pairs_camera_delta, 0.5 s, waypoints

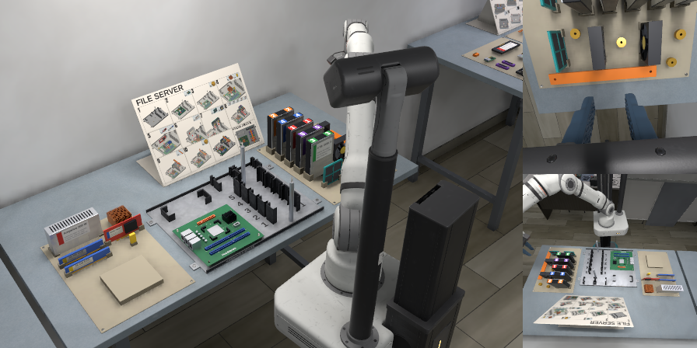R 294 -266 2006, 1 81 59, -62 -46 63, 34. Base. Camera 1208, -1 -80 -59

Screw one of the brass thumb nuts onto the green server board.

position x=-40 y=+75 z=+52 rotation rx=+0.4 ry=+25.1 rz=+18.4 | base forward=+0 left=+0 turn_left=+0.0
